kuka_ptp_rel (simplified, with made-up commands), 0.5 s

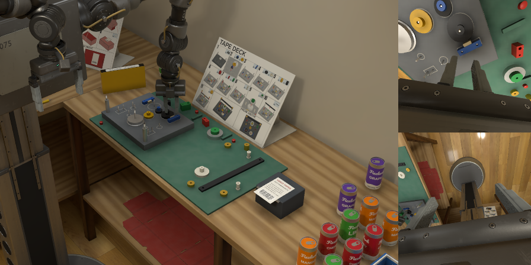R joints 130 6 -86 128 -69 35 -141, 315 -30 534, 0 0 -100, 0 -100 0, 110. L joints -8 95 -88 111 7 -16 43, 46 585 101, 0 0 -100, 71 70 0, 28. Torso joints 927. Base. Camera 1506 -687 1335, -59 57 -57, 70 72 0

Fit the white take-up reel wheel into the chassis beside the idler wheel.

R: PTP_REL {A1 -0.01, A2 0.07, A3 0.01, A4 0.08, A5 0.01, A6 -0.01, A7 0.01}
L: PTP_REL {A1 13.92, A2 -8.01, A3 18.60, A4 2.72, A5 -35.88, A6 -6.99, A7 14.26}
